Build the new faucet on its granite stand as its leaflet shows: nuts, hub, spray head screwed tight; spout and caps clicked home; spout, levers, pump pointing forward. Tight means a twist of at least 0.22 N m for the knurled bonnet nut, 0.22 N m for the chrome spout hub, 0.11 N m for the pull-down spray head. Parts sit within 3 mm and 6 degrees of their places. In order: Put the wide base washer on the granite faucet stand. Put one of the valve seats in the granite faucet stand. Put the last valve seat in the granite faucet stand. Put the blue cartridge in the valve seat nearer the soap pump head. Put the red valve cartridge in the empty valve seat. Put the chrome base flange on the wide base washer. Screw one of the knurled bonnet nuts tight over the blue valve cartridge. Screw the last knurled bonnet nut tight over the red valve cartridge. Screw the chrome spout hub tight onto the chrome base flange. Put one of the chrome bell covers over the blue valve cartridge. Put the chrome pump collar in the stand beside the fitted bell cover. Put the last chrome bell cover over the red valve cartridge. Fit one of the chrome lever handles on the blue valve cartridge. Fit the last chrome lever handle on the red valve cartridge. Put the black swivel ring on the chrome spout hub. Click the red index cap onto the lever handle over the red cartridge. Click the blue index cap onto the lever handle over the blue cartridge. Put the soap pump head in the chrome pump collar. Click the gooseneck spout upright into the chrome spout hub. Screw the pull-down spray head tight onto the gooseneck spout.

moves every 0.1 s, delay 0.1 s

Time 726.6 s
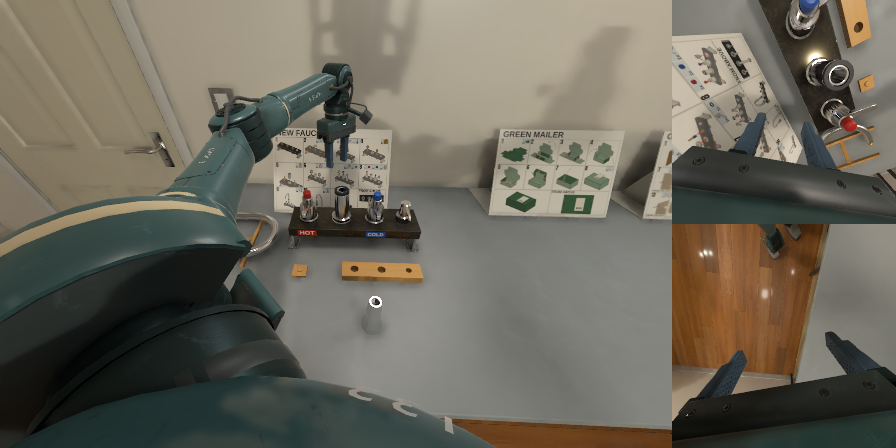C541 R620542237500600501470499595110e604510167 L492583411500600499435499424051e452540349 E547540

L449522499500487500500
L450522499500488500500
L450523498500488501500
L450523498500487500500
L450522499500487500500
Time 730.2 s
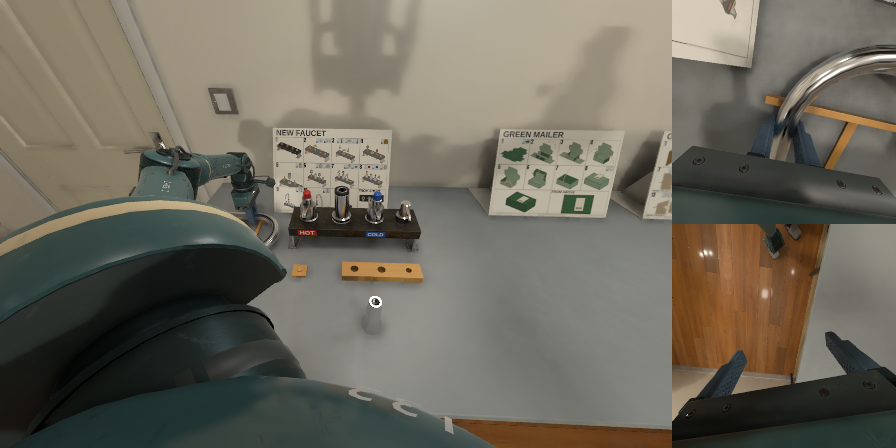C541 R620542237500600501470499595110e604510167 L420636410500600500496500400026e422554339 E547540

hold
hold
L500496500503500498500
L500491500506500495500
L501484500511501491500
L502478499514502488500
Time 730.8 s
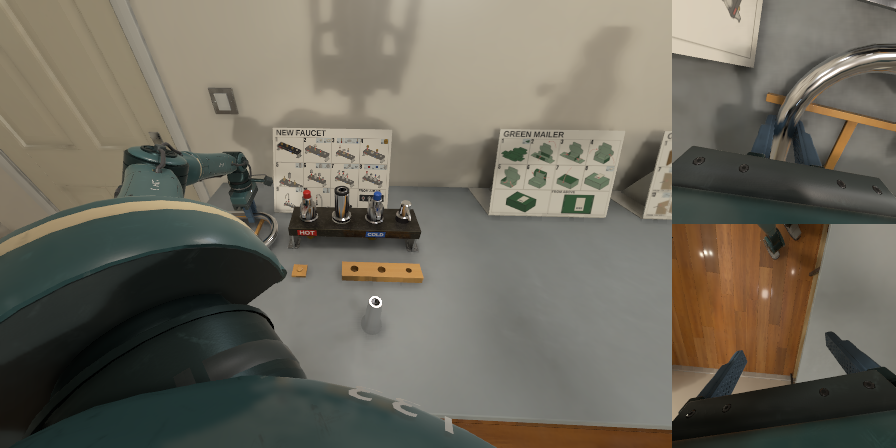C541 R620542237500600501470499595110e604510167 L420634409504600506496507400025e418552337 E547540

L502474497516503486500
L502472494517504484500
L503470492518506482500
L503470491518508482500
L503471490517510481500e476500469
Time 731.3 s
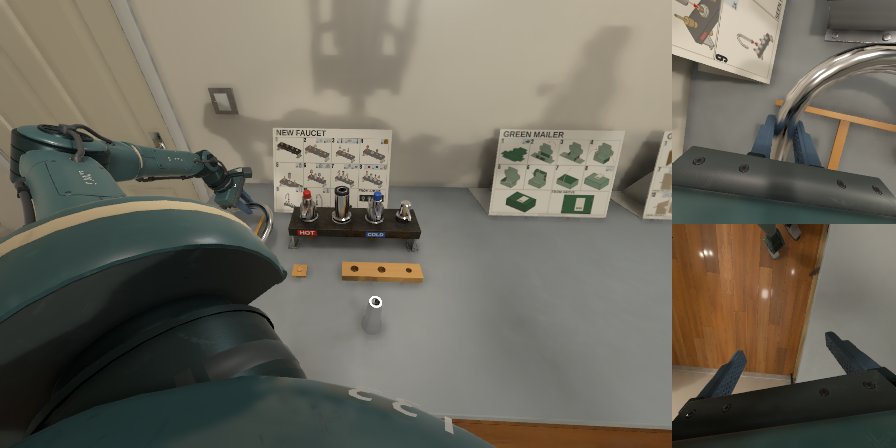C541 R620542237500600501470499595110e604510167 L422620407532588535495539408025e401540322 E547540

L503474489516511481500
L502477488514510482500
L501479488511509485500
L504473492505506489500
L511466495500503491500
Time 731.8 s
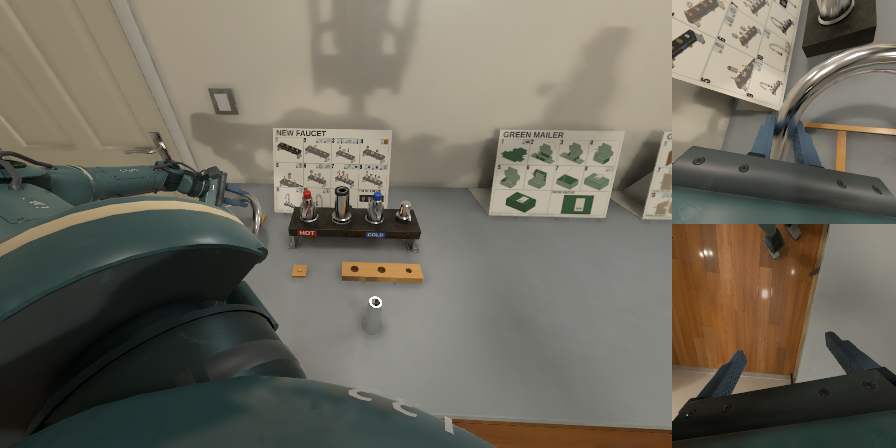C541 R620542237500600501470499595110e604510167 L423608401562563547496562422025e391544307 E547540

L524460495497502490500
L535457494496502487500
L543456493494503485500
L544457493493503484500
L545458492493503484500
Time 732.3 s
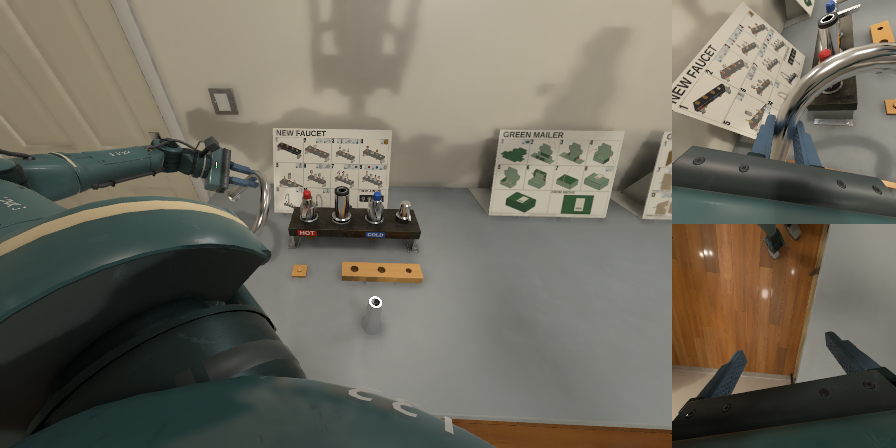C541 R620542237500600501470499595110e604510167 L439587399576550540506557418025e390541304 E547540

L545459491492504485500
L545460491491505485500
L546460492490505485500
L546460491490506486500
L544460491490506486500
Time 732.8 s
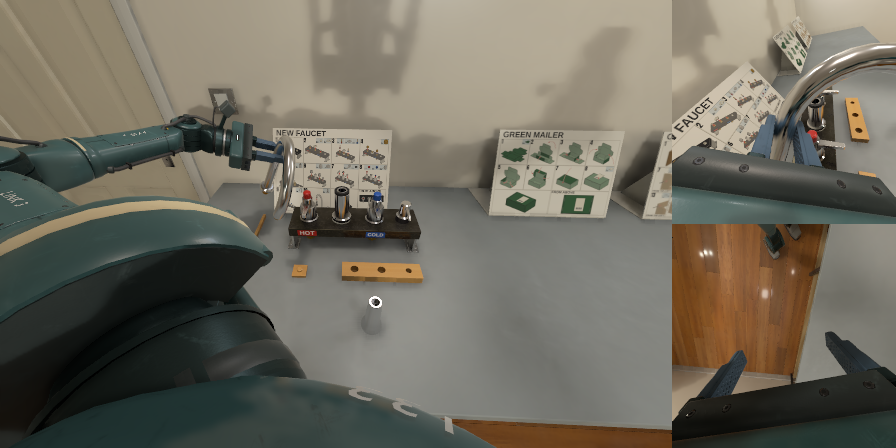C541 R620542237500600501470499595110e604510166 L463567395590533528513541410025e391540307 E547540

L544460491489507486500
L545460491488507487500
L545461491487508488500
L545461491486508487500
L544465491486508488500
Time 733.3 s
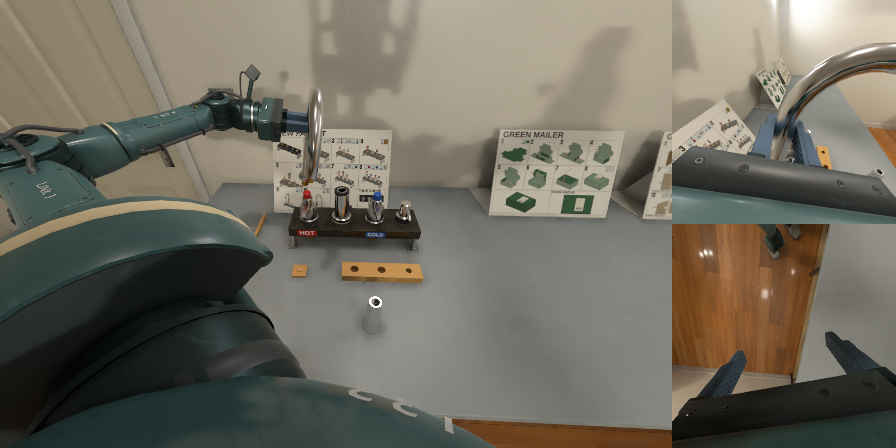C541 R620542237500600501470499595110e604510167 L487546390598514510508518402025e397541317 E547540

L542471491488508490500
L532485493491506493500
L520498496493504495500
L508506498496502497500
L501506499
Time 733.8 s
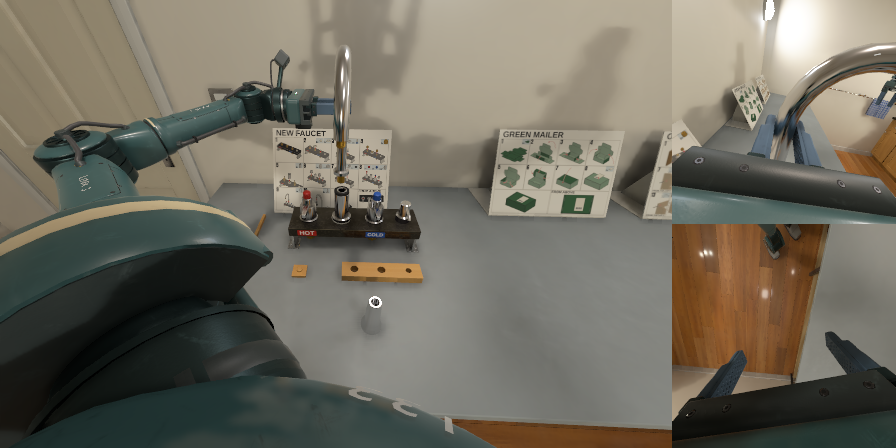C541 R620542237500600501470499595110e604510166 L503538387600501498498500400025e405543327 E547540

hold
L500501500499500500500
hold
hold
L500499499499500500500
hold
